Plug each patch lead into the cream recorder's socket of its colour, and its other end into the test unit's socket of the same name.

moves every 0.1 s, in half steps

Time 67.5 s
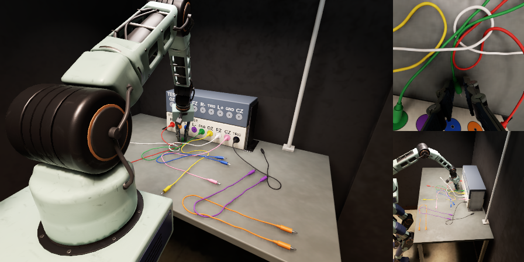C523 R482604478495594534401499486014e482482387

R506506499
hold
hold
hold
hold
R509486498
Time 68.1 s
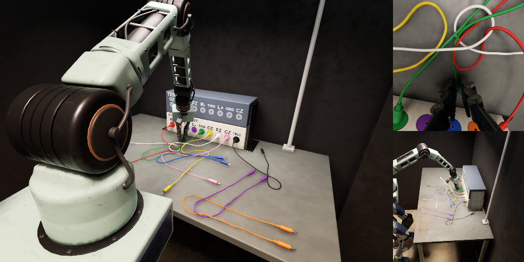C523 R482604478495594534401500486011e482482387

R513462495
R516434491
R524420485500504500500
R538418476500512500500
R555422465498520502500
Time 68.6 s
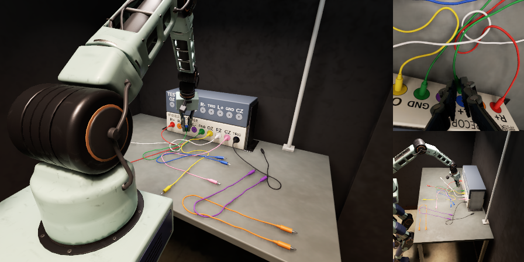C523 R489587475497594535400500491011e483471379

R569434456498528502500
R579444448500536500500
R583448443500538500500
R585450443498540500500
R589450442498542500500
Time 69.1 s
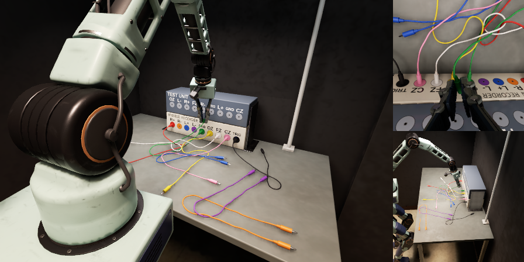C523 R510571461507594534403499523011e483458366

R586452446498540500500
R578466462498532500500
R565486484498524498500
R544506506500514498500
R522514519
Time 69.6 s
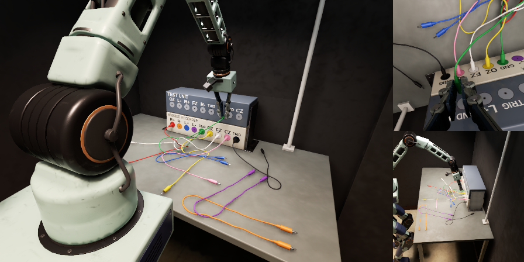C523 R529565453516594530412500548011e484456363

R509510516
R503506507
R500500500
hold
R500498502
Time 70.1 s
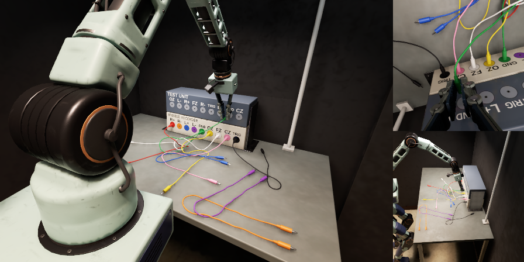C523 R530566455516594530412500548011e485457365

R504496509
R509496514
R511498517
R509500516
R509500514
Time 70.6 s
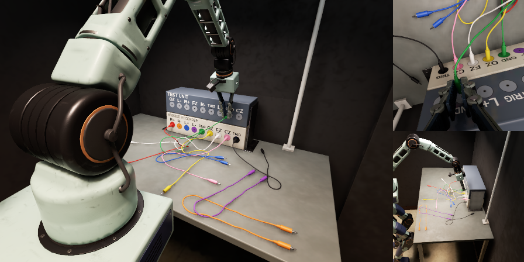C523 R532566459516594530412500548011e486460367

R509498514
R510496521502500498500
R513496523505500497500
R513496523
R513494523507500497500
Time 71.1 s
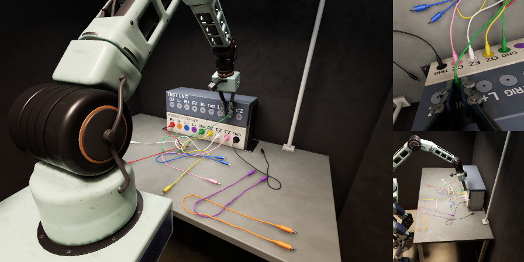C523 R534566462516594530412500548011e488462370

R511494523
R512494521
R507496514505500497500
R505498507
R502498502502500498500
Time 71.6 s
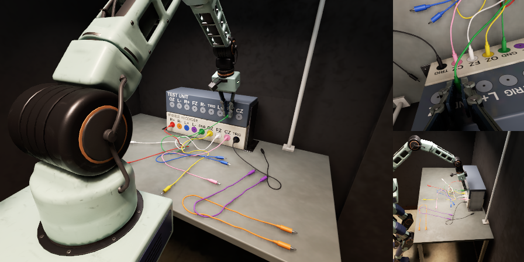C523 R534566462516594530412500548011e488462369

R498500498
hold
hold
R498500498500500500515
hold
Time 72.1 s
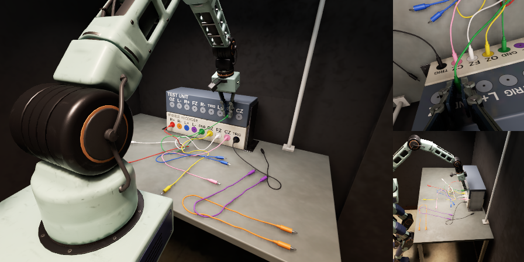C523 R534566462517594531412500548011e487461369

hold
hold
R500496500
R497480495
R493466486500504500500
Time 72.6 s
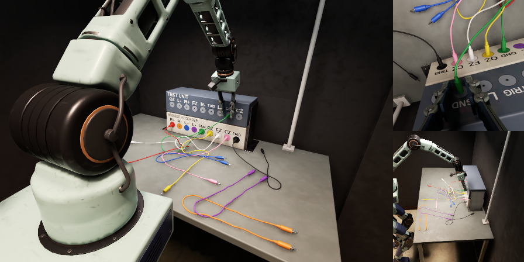C523 R533564461517594530412500548026e487460368

R484460463500516500500
R474468445498530500500
R467496429498548500500
R465530418500562500500
R469550421500568500500
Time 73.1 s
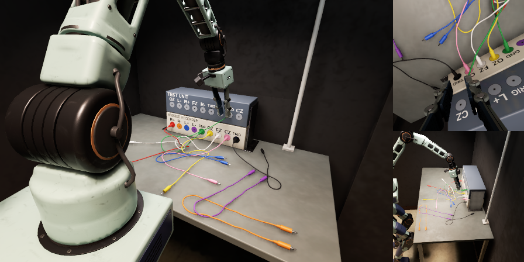C523 R526561445526594523434500575026e473451361

R472552432498570500500
R480564450498572500500
R492572473500570500500
R503578497500564500500
R511578515498558500500
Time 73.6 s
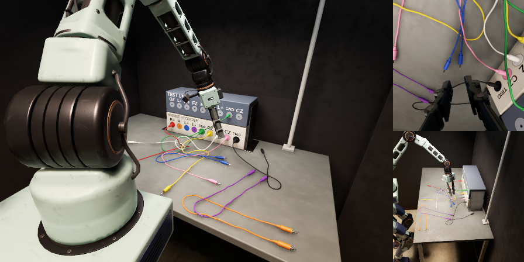C523 R522579434534594503492499600026e461460373

R512562519498544500500
R507542514500530500500
R503518507
hold
R500500500502500500500
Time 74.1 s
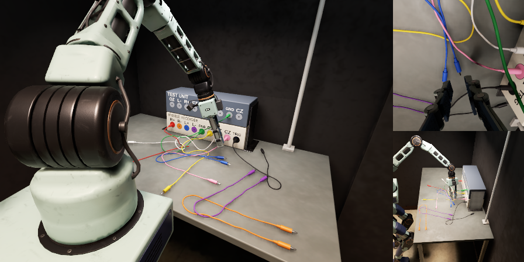C523 R524589437534594494516500599026e461471383

hold
R500502500500500500497
R500516502
R499532504500500500494
R499548504
